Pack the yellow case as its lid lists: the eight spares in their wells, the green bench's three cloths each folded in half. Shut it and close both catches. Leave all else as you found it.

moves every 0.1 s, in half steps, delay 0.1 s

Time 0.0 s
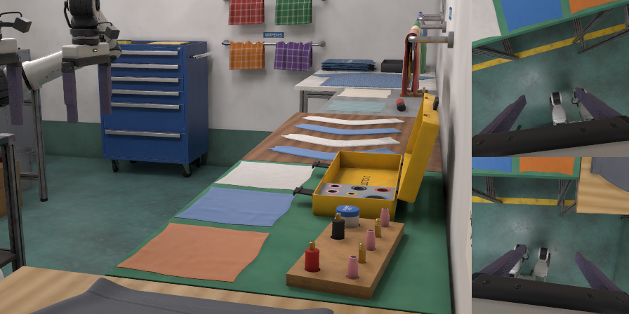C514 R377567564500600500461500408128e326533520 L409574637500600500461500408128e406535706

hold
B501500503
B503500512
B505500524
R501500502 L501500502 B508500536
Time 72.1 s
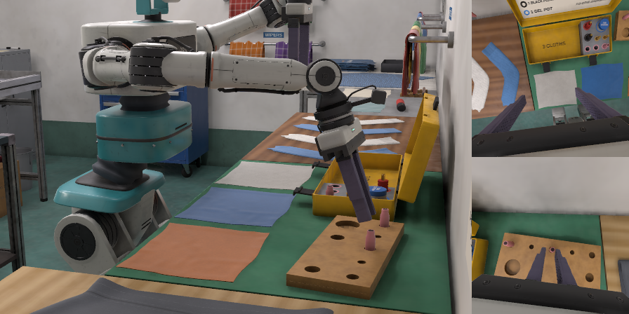C514 R557604527531594487459501409024e461535541 L539551678500600500472500404128e528513746

R508534493
R506532498
R504524499
R503516500
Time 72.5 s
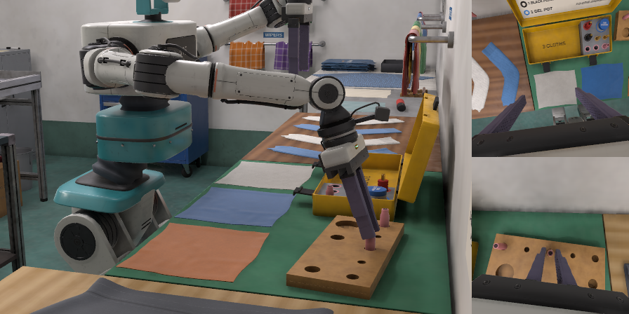C514 R558610526531594486459501409024e463538542 L539551678500600500472500404128e528513746

R501508502
hold
R500500500
hold
R500498500500500500494
hold
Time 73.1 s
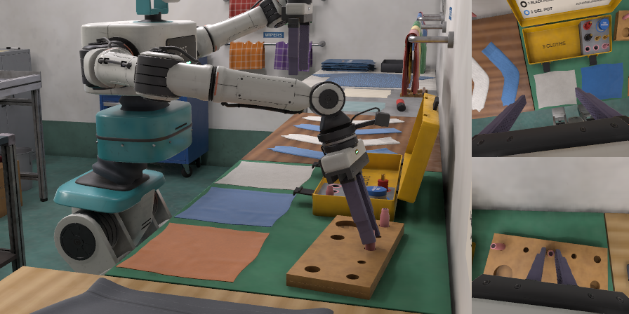C514 R558611526531594486459500409024e463538542 L539551678500600500472500404128e528513746

R500500500
hold
hold
R500500500500500500494
hold
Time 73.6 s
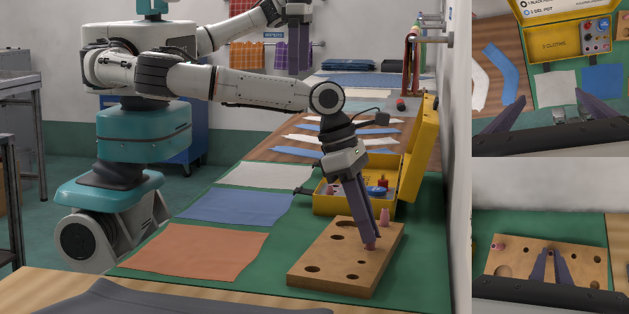C514 R558611526531594486459500409017e463538542 L539551678500600500472500404128e528513746

R500500500500500500494
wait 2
R500492500
R500484500
R500474500e500484500
R500466500e501476502
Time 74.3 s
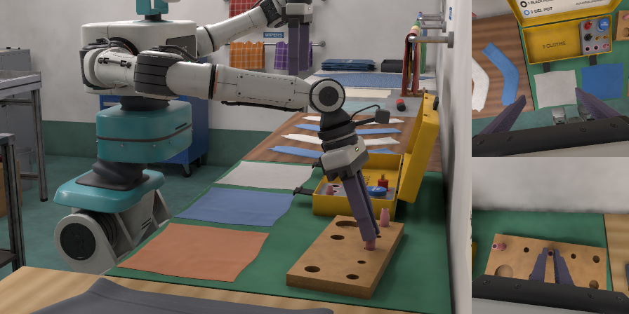C514 R558609526532594486459501409017e463536542 L539551678500600500472500404128e528513746

R500454500e498476501
R500444506
R499446523
R497456545500498500500
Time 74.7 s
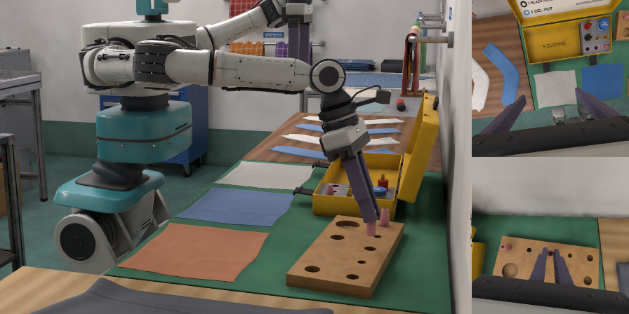C514 R558598527532594486459501409017e462531542 L539551678500600500472500404128e528513746

R494474569500496500500
R493492586501494502500
R492500594
R492500597501496502500
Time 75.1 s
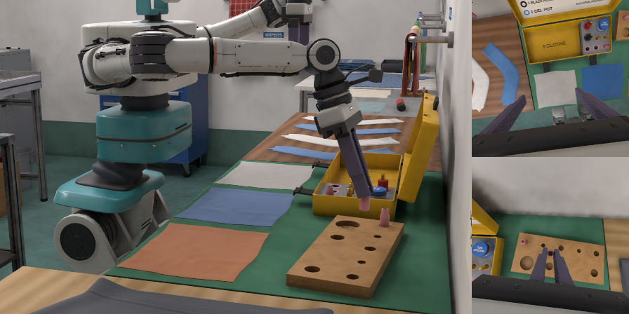C514 R557594543532594487462500408017e461528542 L539551678500600500472500404128e528513746

R494500596500494500500
R494502596500494500500
R494502596501494502500
R492500597501494502500e526484520
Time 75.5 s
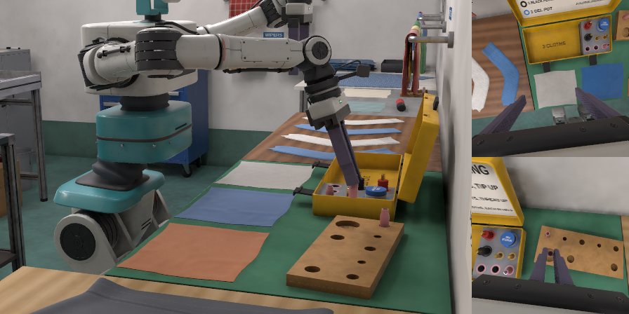C514 R556594564532594488465500406017e465527544 L539551678500600500472500404128e528513746

R492500594500496500500
R494500596500496500500
R494500596501494502500
R492500594503494500500
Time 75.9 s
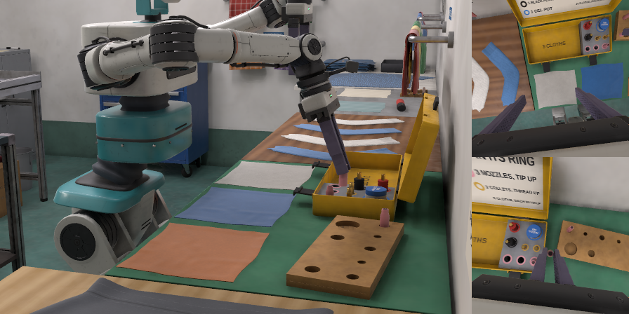C514 R554594586533594489468500405017e472524550 L539551678500600500472500404128e528513746

R493506589502494499500
R494512578500496500500
R495520549
R499526520
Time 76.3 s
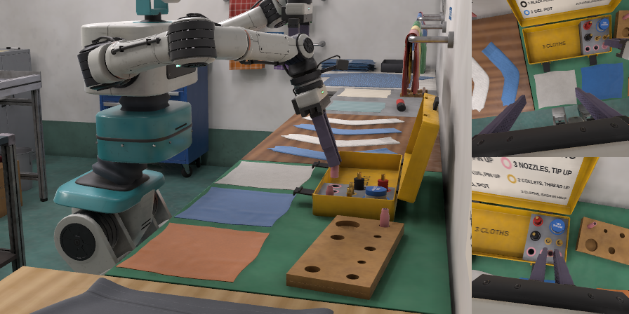C514 R553595604533594490472500404017e479524557 L539551678500600500472500404128e528513746

R500528503
R500526500
R500520500
R500514500
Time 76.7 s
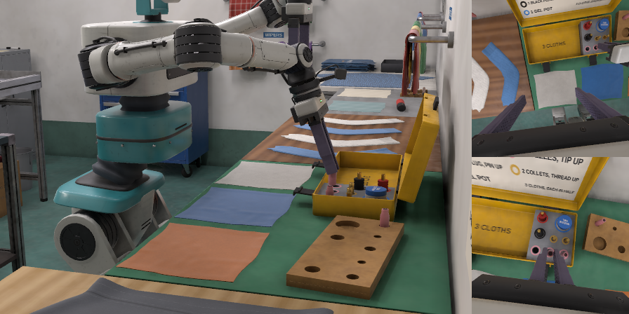C514 R553601605533594491472500404017e480527557 L539551678500600500472500404128e528513746

hold
R500502500
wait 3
R500502500
R500504500
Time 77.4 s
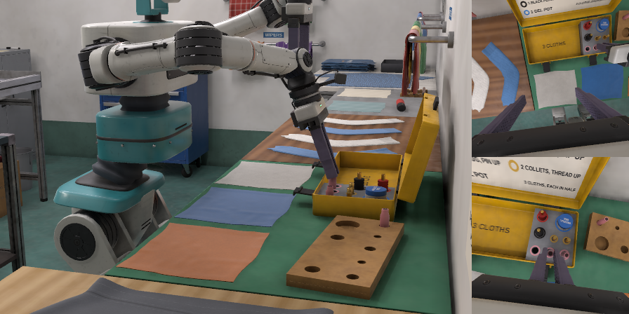C514 R553603605533594491472500404017e480527557 L539551678500600500472500404128e528513746

R500508500
R500510500
R500514500
R500516500
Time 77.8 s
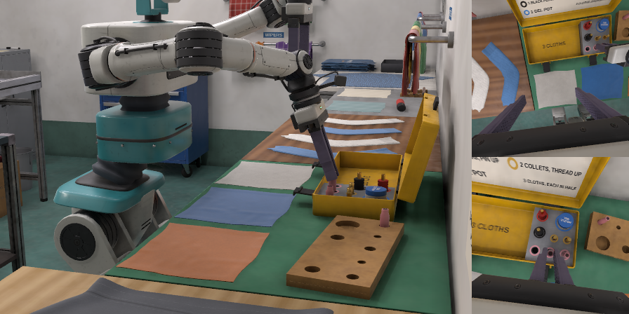C514 R553605605533594491472500404017e480529557 L539551678500600500472500404128e528513746

R500518500
R500516500
R500514500
R500512500
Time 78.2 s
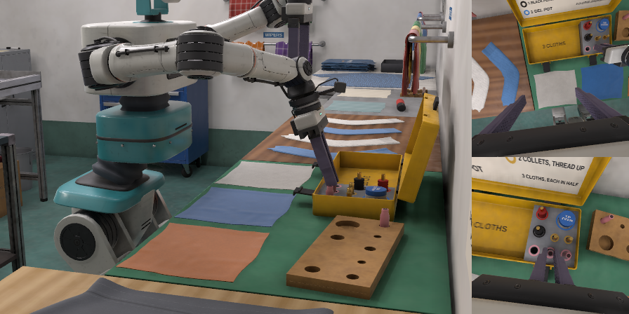C514 R553608605533594491472500404017e481530557 L539551678500600500472500404128e528513746

R500508500
hold
hold
R501500502500500500515
R501500502500500500511
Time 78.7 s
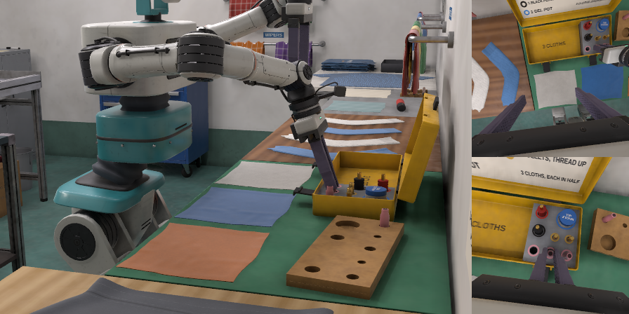C514 R553610605533594491472500404017e481531557 L539551678500600500472500404128e528513746

R500500500
hold
hold
hold
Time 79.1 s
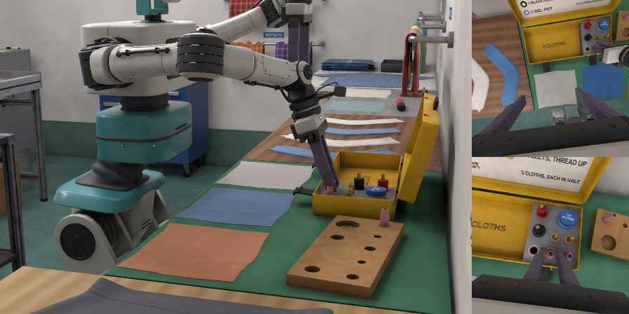C514 R553610605533594491472500404028e481531557 L539551678500600500472500404128e528513746

hold
hold
R500488500
R497474500
R494460500e492474497
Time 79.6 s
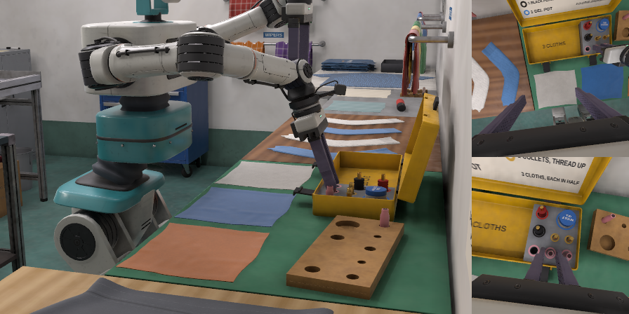C514 R553607605533594491472500404028e481529557 L539551678500600500472500404128e528513746

R496456493
R510462462
R524476434
R531490417
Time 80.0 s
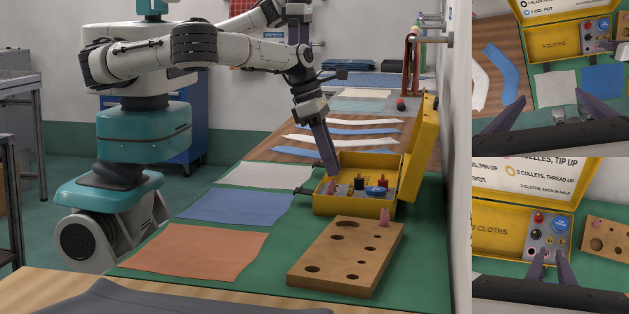C514 R554599597533594491472500404028e477526554 L539551678500600500472500404128e528513746

R534500412
R536502410
R536500407
R536500407499500498500
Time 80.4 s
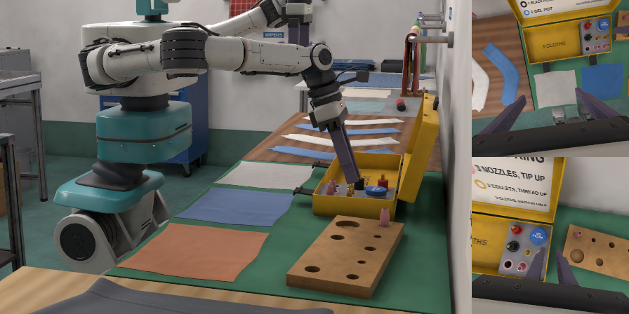C514 R562599577532594491472500404028e473529550 L539551678500600500472500404128e528513746

R534504412
R534510420
R530518431
R521528457
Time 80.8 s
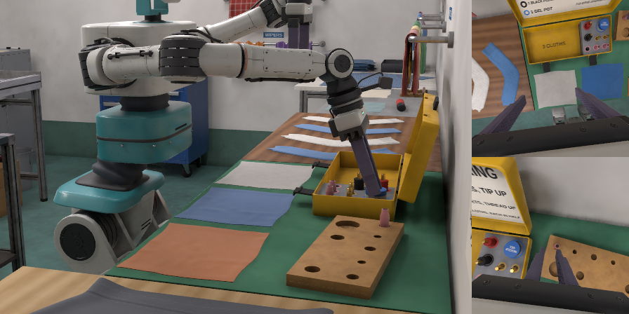C514 R569601560532594491472500404028e474532550 L539551678500600500472500404128e528513746

R513534481
R509536495
R507532499
R504526499
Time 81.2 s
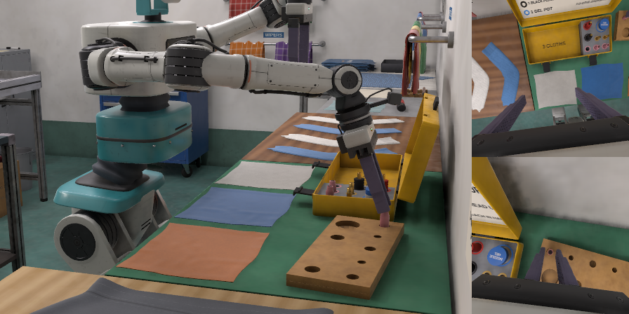C514 R571609557533594491472500404028e476536551 L539551678500600500472500404128e528513746

R502518499
hold
R501502502
hold
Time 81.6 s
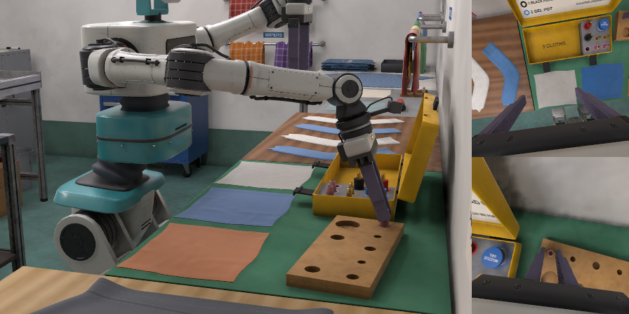C514 R572611557533594490472500404028e476537551 L539551678500600500472500404128e528513746

R500500500
R500500500500500500494
hold
hold
hold
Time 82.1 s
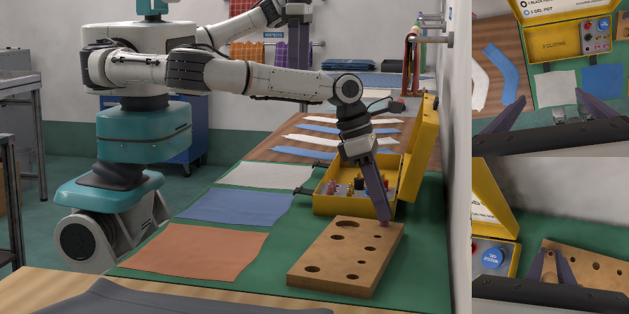C514 R572611557533594490472500404022e476537551 L539551678500600500472500404128e528513746

R500500500500500500494
hold
R500500500500500500494
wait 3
R500492500
R500484500
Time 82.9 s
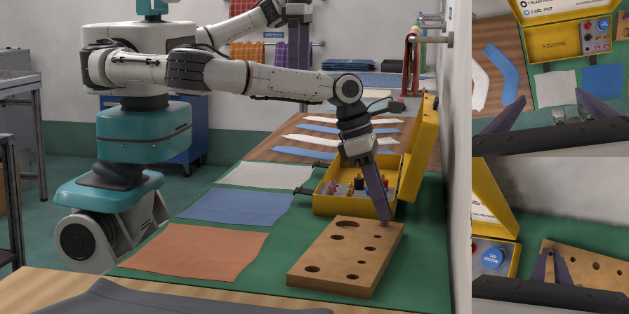C514 R572611557533594490472500404017e476537551 L539551678500600500472500404128e528513746

R500472500
R498464501
R500452500e498472501
R498442501
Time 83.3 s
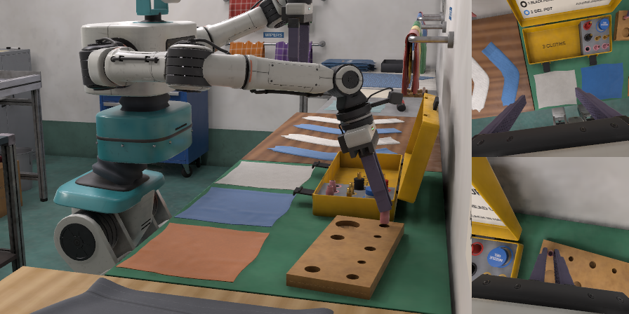C514 R572604557533594490472500404017e476533551 L539551678500600500472500404128e528513746

R498440513
R493448528
R484468557
R478486581
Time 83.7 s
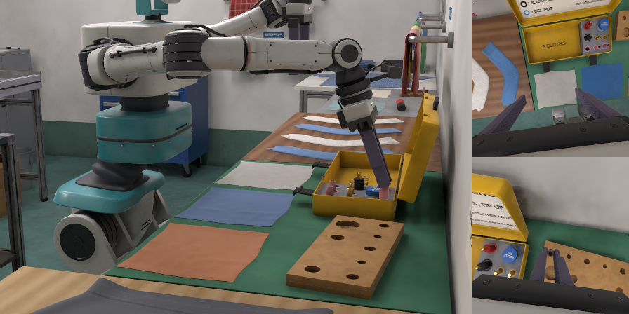C514 R571592562533594490472500404017e475527552 L539551678500600500472500404128e528513746

R474498592
R474500595
R474500595
R474500595
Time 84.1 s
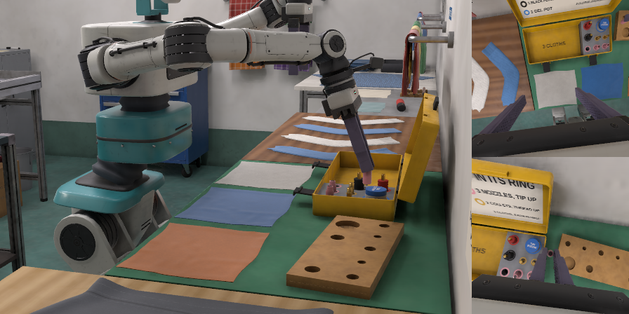C514 R565592582533594490472500404017e477525554 L539551678500600500472500404128e528513746

R474500595
R476500593e525482531
R474500595
R474504589
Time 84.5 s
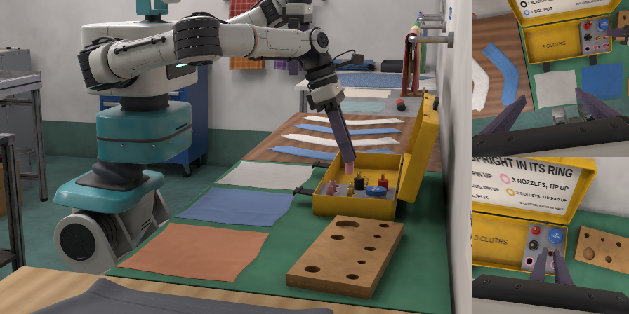C514 R559591603533594490472500404017e482521561 L539551678500600500471500404128e528513746

R482514567
R489524542
R494530521
R500530506
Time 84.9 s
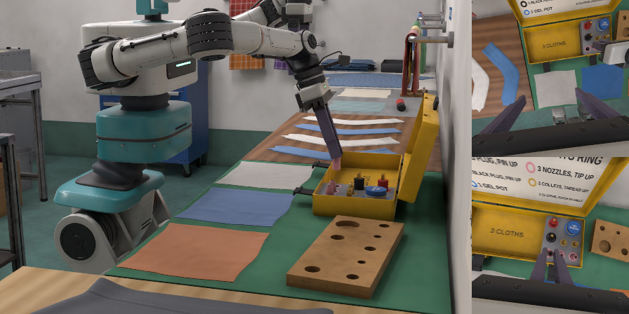C514 R556595616533594490472500404017e486523565 L539551678500600500472500404128e528513746

R500530500
R500526500
R500520500
R500514500
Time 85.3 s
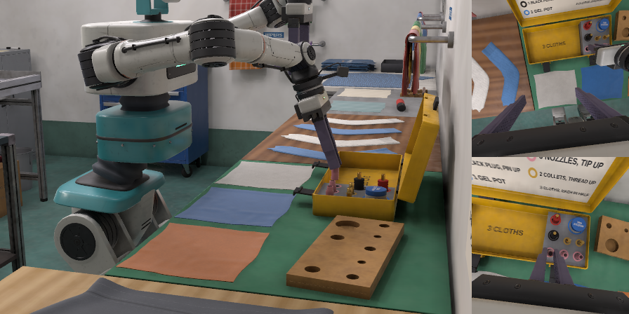C514 R556601616533594490472500404017e486525565 L539551678500600500472500404128e528513746

hold
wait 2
R500500500
R502502499
R502506499
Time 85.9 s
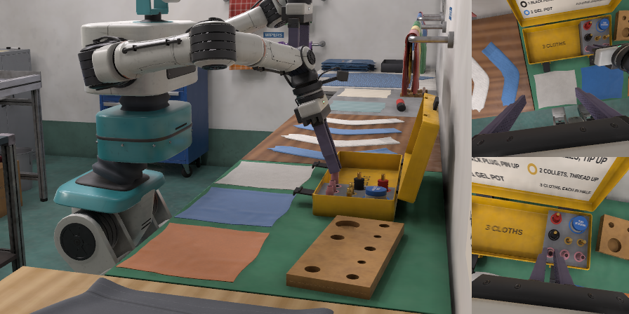C514 R556603616533594490472500404017e487526565 L539551678500600500472500404128e528513746

R500508500
R500510500
R500512500
R500516500
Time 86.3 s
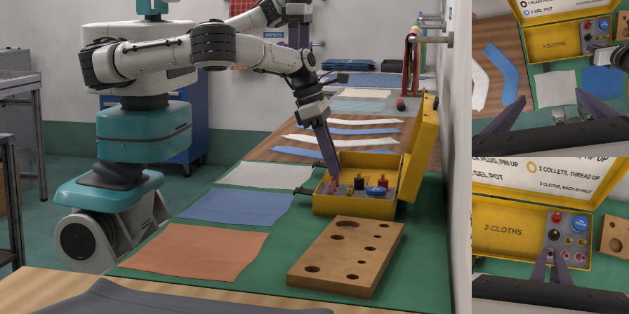C514 R556604616533594490472500404017e487527565 L539551678500600500472500404128e528513746

R500518500
R500518500
R500514500
R500510500
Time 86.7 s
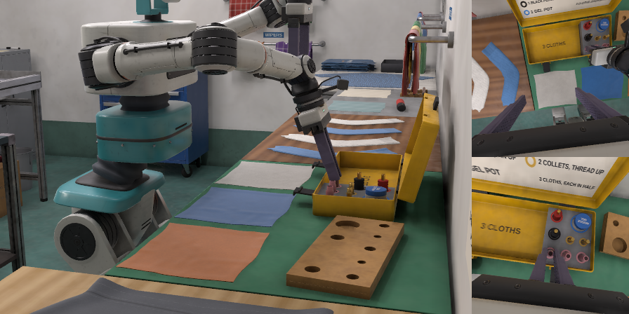C514 R556608616533594490472500404017e487529565 L539551678500600500472500404128e528513746

R500508500
hold
hold
hold
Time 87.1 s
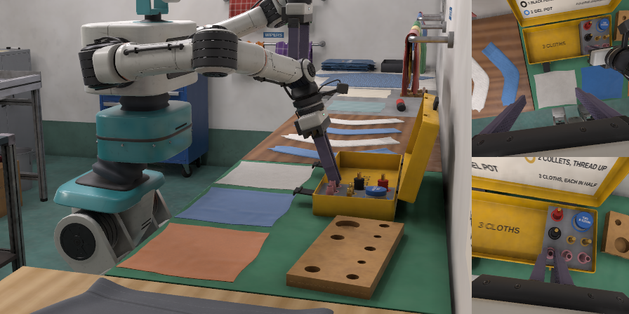C514 R556610616533594490472500404017e487529565 L539551678500600500472500404128e528513746

R500500500500500500514
R500500500500500500513
hold
hold
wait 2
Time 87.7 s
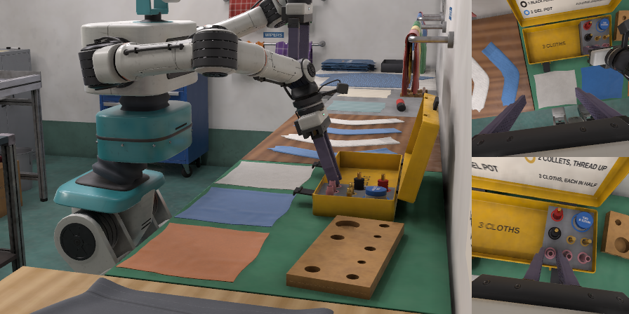C514 R556610616533594490472500404030e487529565 L539551678500600500472500404128e528513746

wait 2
R496482501 L498508510500494500460e493496514
R493462504 L497520518500486500460e487490527
R485444508 L495530528500480500460e481490538
R481438512500502500500 L495536534500474500460e480496544
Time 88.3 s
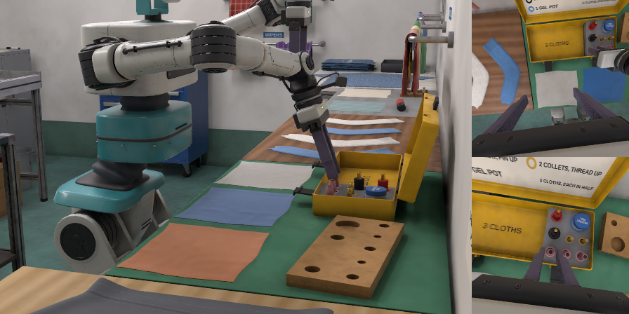C514 R554602617533594491472500404030e486526565 L539555681500600500481500402096e526511751

R477454513501512504500 L494538532500472500460e485506540
R475474514502524506500 L493538528498470501472e489512533
R474492515505532506500 L491538524500468503500
R470498518505534506500 L492538521500470503500
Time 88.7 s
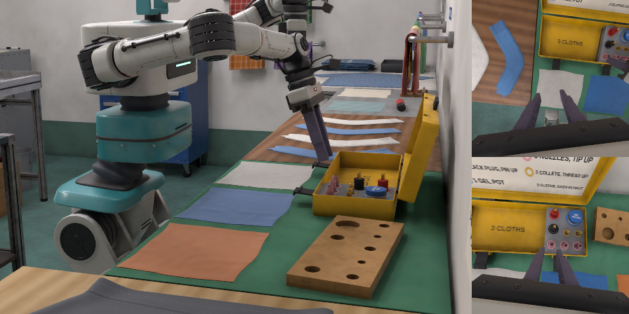C514 R549595620529595488457501410030e487521567 L537564688499600500504500400050e523514759

R469500519507534508500 L493538519500470500500
R470500521507534508500 L493538519500470500500
R469502519505536506500 L492536521500470503500
R469502519505534506500 L492536521500468503500
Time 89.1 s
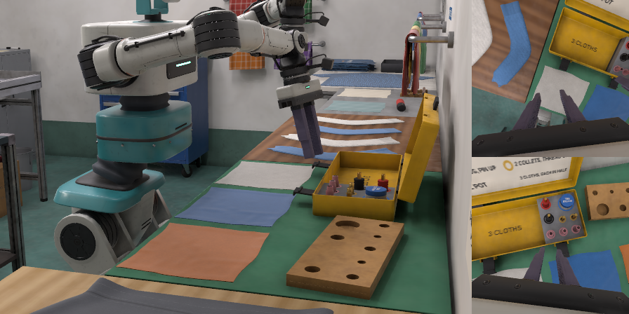C514 R542595624520597485435503424030e489521570 L535572692499600499526500404050e521518765

R469502519507534508500 L493538519498468501500
R469502519507534508500 L493538519498470501500
R470504521505534506500e506494516 L492538518500470503500
R469506522504534507500 L490538516501470502500e489512521
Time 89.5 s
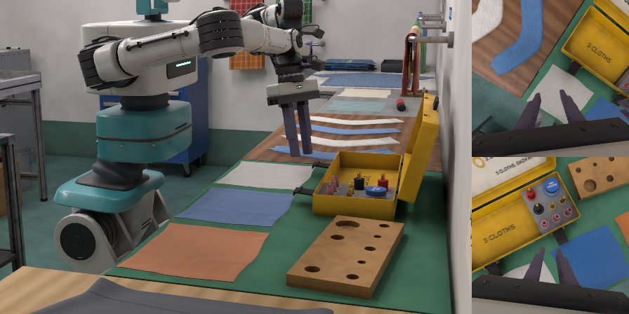C514 R535596628512598486417502444030e490520573 L534580696497600498549500413050e519522770

R469506522507534508500 L490538516500470500500e487510519
R469508525508534506500 L493536514498470501500e489518521
R467512526508534503500 L492536512498472501500e490522519
R465514530510534502500 L491536511498472501500
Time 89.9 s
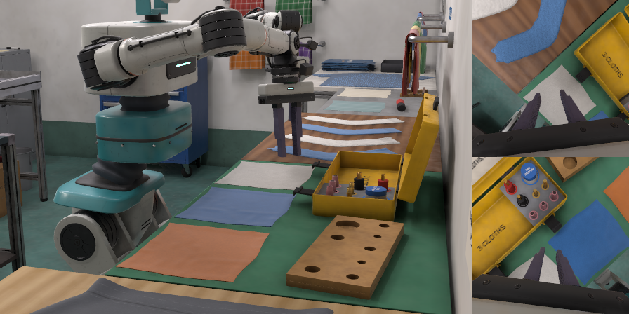C514 R528598634504599489405501468030e491521575 L532589699497600497567500426050e516525774

R465518530511534501500 L491538508498472501500
R467520532511532501500 L491538505498472501500
R467522532511532501500 L491538505498472501500
R468522533511534501500 L491536505500472500500
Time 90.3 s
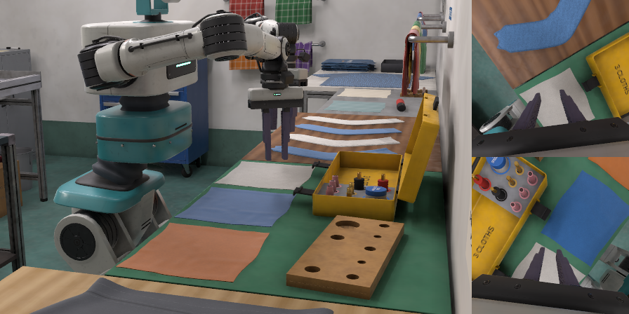C514 R521602641502600496400502493030e492523575 L530597701497600496582500442050e515529777

R468522531508534501500 L491536505498474501500
R468522531508534501500 L491538505498474501500
R470520532511532501500 L491536505497474500500
R473518527511528501500 L493532504497476500500
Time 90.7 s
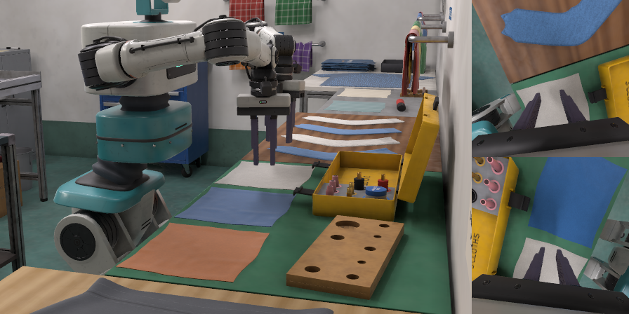C514 R514607648502600503402501518030e492526575 L528605702498600494592500460050e513532779

R479514521507522502500 L493524504500482500500
R486510515504516502500 L497516503500488500500
R492506507503508500500 L498508501500494500500
hold
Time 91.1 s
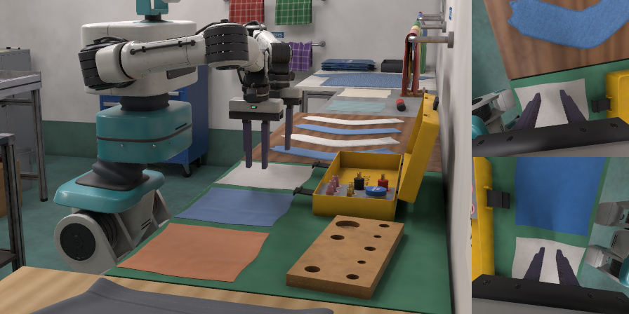C514 R510609651502600506405500531030e493527575 L527609703498600493595500470050e512534780

L500500500
hold
R501500502500500500520 L500502500
R501506502 L500508500
R500514500 L500516500
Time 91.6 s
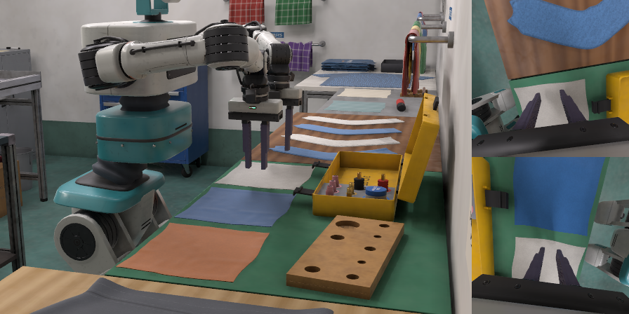C514 R511610651502600507405500531030e493528575 L527610703498600494595500469050e513534780

R500524500 L503522500
R501528502 L503528500
R503530500 L501532502
R502530499 L502530499
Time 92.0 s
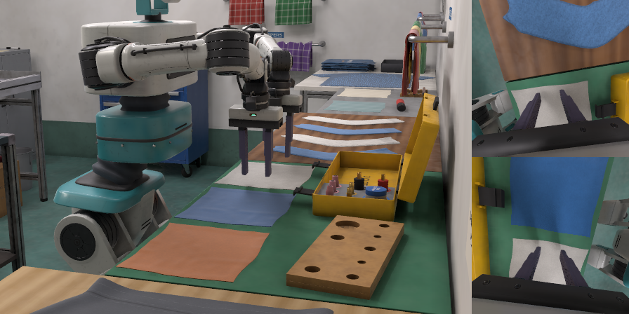C514 R511616651502600507405500531050e493531575 L527616703498600494595500469050e513536779

R500524500 L502522499498500501500
R500516500 L500516500
R500512500499500498500 L498512501
R500508500 L500508500
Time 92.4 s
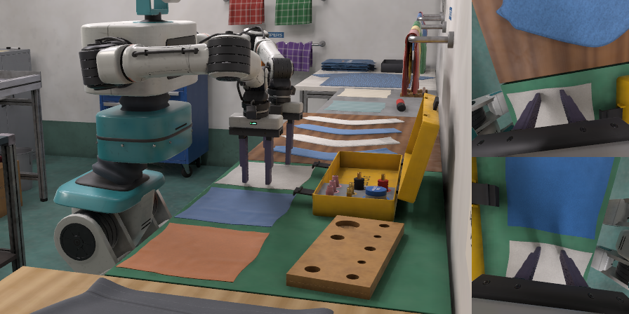C514 R511620651502600506405500531050e494533576 L527620703497600493595501469050e513538779

R500506500 L502506499e502496499
Re500498500 L500504500e502494499
R500502500 L500502500
hold
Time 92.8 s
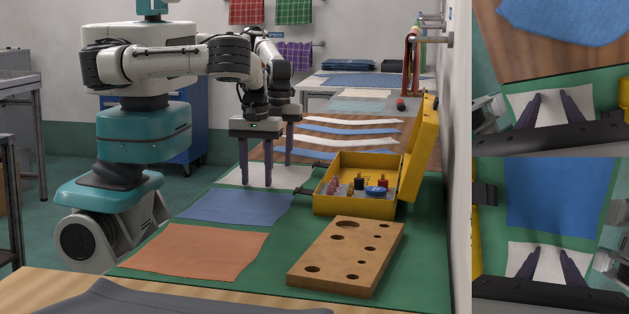C514 R511621651502600506405500531050e494533576 L527621703498600493595500469050e514537779

hold
R501502502500500500497 L500502500500500500497
L500504500
R500502500
hold
R500502500500500500497 L500504500500500500497
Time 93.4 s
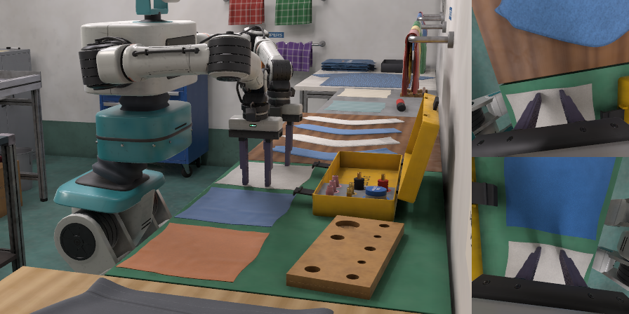C514 R511621651502600506405500530047e494533576 L528621703498600493595500470047e514537779

hold
R503502500500500500497 L500504500500500500497
hold
R502502499502500499497 L500504500500500500497
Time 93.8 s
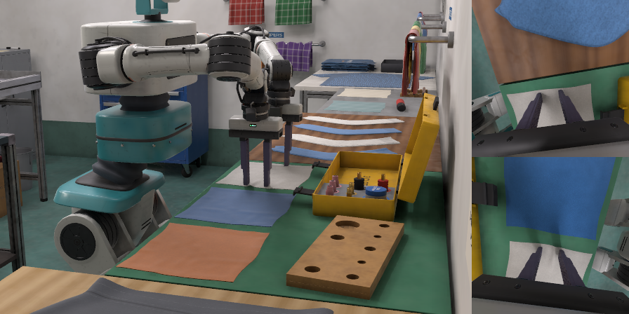C514 R511621651502600506405500531042e494533577 L528621703498600493595500470043e514537779

hold
R500502500500500500497 L500504500500500500497
hold
R502502499500500500497 L500504500498500501497
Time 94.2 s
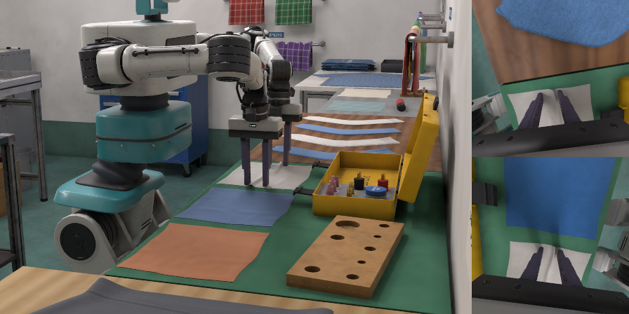C514 R511621651502600506405500530037e494533576 L528621702498600493595500470038e514537779

hold
R502502499500500500497 L500504500500500500497
hold
R500502500500500500497 L500504500500500500497
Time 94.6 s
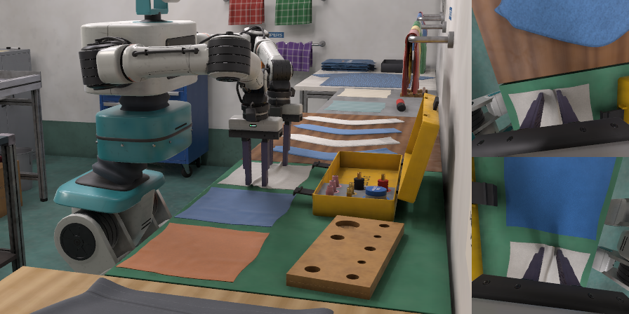C514 R511621651502600507405500530031e494533576 L528621702498600493595500470033e514537779

hold
R500502500500500500497 L500504500500500500497
hold
R502502499500500500497 L500504500500500500497
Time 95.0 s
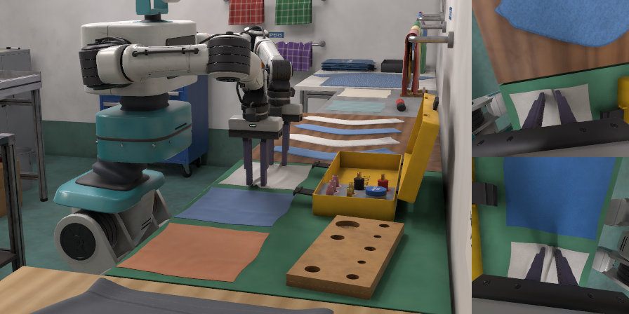C514 R511621651502600507405500531026e494533576 L528621702498600493595500470028e514537779

hold
R502502499500500500497 L500504500498500501497
hold
R500502500500500500497 L500504500500500500497
